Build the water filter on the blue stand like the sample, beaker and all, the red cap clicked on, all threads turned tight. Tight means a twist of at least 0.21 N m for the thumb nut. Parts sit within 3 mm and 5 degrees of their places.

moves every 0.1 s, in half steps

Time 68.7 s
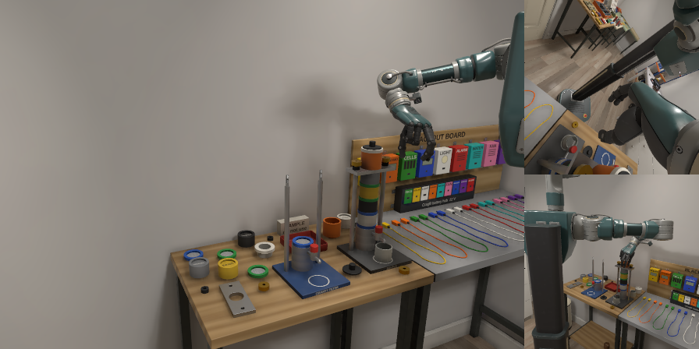C517 R603565519487598483543490410061t515509624i523585626m507585625r490540566l478539560e668503521

R482472565505560504500
R475472567506560505500
R472472567506558505500
R471474563506556505500
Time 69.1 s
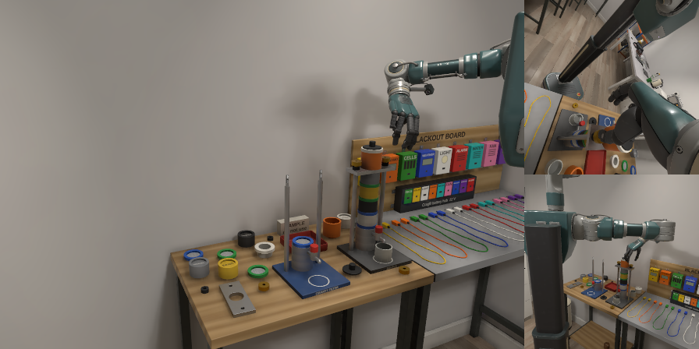C517 R598559534479597493503493400061t515509624i523585626m507585625r490540566l478539560e671503520

R469478562505554504500
R469482559506552502500
R467486558507552501500
R467492558509552502500
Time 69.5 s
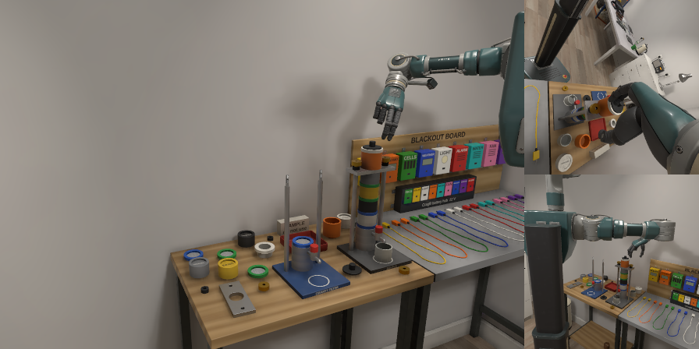C517 R592555547476597504467496406061t515509624i523585626m507585625r490540566l478539560e670503520

R467498558509552502500
R470510555507550501500
R471522546504544501500
R477544533504532501500
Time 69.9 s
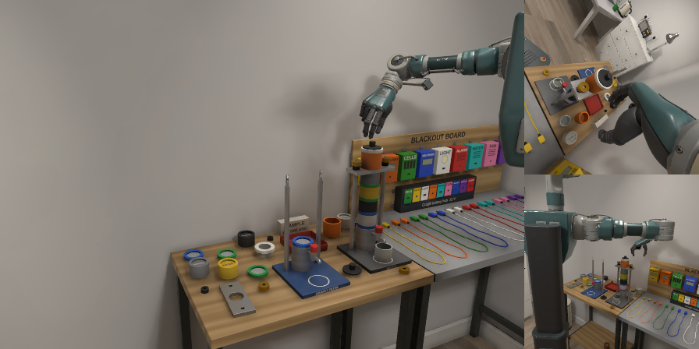C517 R585557559479597515437498423061t515509624i523585626m507585625r490540566l478539560e669503521

R481562518504522501500
R488588503503512500500
R492608494
R494620488
